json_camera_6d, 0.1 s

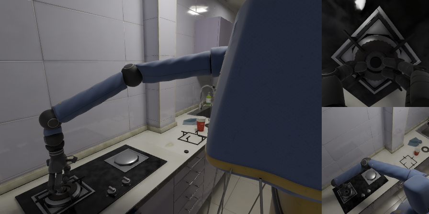R -488 396 862, 1 97 25, 11 25 -96, 35, tips 0 -31 159, 15 27 160, -15 27 160. Base. Camera 637, -1 -97 -25
{"arm": {"position": [-0.488, 0.396, 0.862], "rotation": [0.994, -0.040, 0.106, 0.112, 0.248, -0.962], "gripper": 0.035, "thumb": [0.000, -0.031, 0.159], "index": [0.015, 0.027, 0.160], "middle": [-0.015, 0.027, 0.160]}, "base": [0.000, 0.000, 0.000]}

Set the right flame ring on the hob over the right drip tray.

{"arm": {"position": [-0.483, 0.365, 0.859], "rotation": [0.995, -0.038, 0.097, 0.104, 0.248, -0.963], "gripper": 0.036, "thumb": [0.000, -0.031, 0.159], "index": [0.015, 0.028, 0.160], "middle": [-0.015, 0.028, 0.160]}, "base": [0.000, 0.000, 0.000]}
